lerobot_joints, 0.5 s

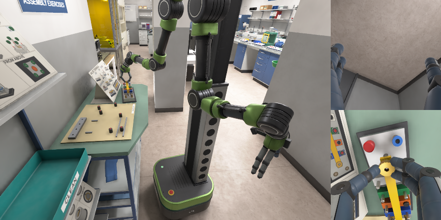R joints 63 14 81 33 -73 122, 367 -650 100, 0 1 -100, -99 14 0, 14, tips 0 -17 145, 12 15 146, -12 14 146. L joints 100 0 110 -44 -108 -94, -59 575 170, -4 6 -100, -95 -33 2, 126, tips 0 75 145, 12 -74 147, -12 -74 147. Torso joints 793. Base. Camera 447 871 649, -26 -82 -51, -96 29 2
{"right_j1.pos": 62.8, "right_j2.pos": 14.1, "right_j3.pos": 81.2, "right_j4.pos": 33.2, "right_j5.pos": -72.7, "right_j6.pos": 121.9, "right_grip.pos": 11, "right_thumb_x.pos": 0.0, "right_thumb_y.pos": -16.7, "right_thumb_z.pos": 144.7, "right_index_x.pos": 11.5, "right_index_y.pos": 15.0, "right_index_z.pos": 146.0, "right_middle_x.pos": -11.5, "right_middle_y.pos": 14.2, "right_middle_z.pos": 145.6, "left_j1.pos": 99.9, "left_j2.pos": -0.3, "left_j3.pos": 110.3, "left_j4.pos": -43.8, "left_j5.pos": -107.7, "left_j6.pos": -94.2, "left_grip.pos": 100, "left_thumb_x.pos": 0.0, "left_thumb_y.pos": 75.2, "left_thumb_z.pos": 145.4, "left_index_x.pos": 11.5, "left_index_y.pos": -74.1, "left_index_z.pos": 146.5, "left_middle_x.pos": -11.5, "left_middle_y.pos": -74.1, "left_middle_z.pos": 146.5, "t1.pos": 793.3, "forward.pos": 0.0, "left.pos": 0.0, "turn_left.pos": 0.0}

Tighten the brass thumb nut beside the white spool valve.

{"right_j1.pos": 58.1, "right_j2.pos": 9.7, "right_j3.pos": 87.1, "right_j4.pos": 8.9, "right_j5.pos": -57.3, "right_j6.pos": 166.3, "right_grip.pos": 0, "right_thumb_x.pos": 0.0, "right_thumb_y.pos": 1.3, "right_thumb_z.pos": 136.7, "right_index_x.pos": 11.5, "right_index_y.pos": 1.5, "right_index_z.pos": 141.0, "right_middle_x.pos": -11.5, "right_middle_y.pos": 2.9, "right_middle_z.pos": 141.6, "left_j1.pos": 100.0, "left_j2.pos": -0.3, "left_j3.pos": 110.2, "left_j4.pos": -43.7, "left_j5.pos": -107.6, "left_j6.pos": -94.2, "left_grip.pos": 100, "left_thumb_x.pos": 0.0, "left_thumb_y.pos": 75.2, "left_thumb_z.pos": 145.4, "left_index_x.pos": 11.5, "left_index_y.pos": -74.1, "left_index_z.pos": 146.5, "left_middle_x.pos": -11.5, "left_middle_y.pos": -74.1, "left_middle_z.pos": 146.5, "t1.pos": 793.4, "forward.pos": 0.0, "left.pos": 0.0, "turn_left.pos": 0.0}
